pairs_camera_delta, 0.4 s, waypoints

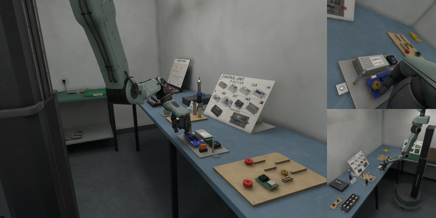R 89 111 1090, 5 96 27, 78 14 -61, 21, tips 20 28 149, 20 85 150, 8 53 89, -13 48 80. Base. Camera 1255, -5 -96 -27

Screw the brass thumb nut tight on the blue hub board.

position x=+13 y=-6 z=+20 rotation rx=-0.4 ry=-0.5 rz=-0.7 grip=-1 thumb thumb_x=+0 thumb_y=+0 thumb_z=+0 index index_x=+0 index_y=-2 index_z=+0 middle middle_x=+0 middle_y=+0 middle_z=+0 ring ring_x=+0 ring_y=+0 ring_z=-1
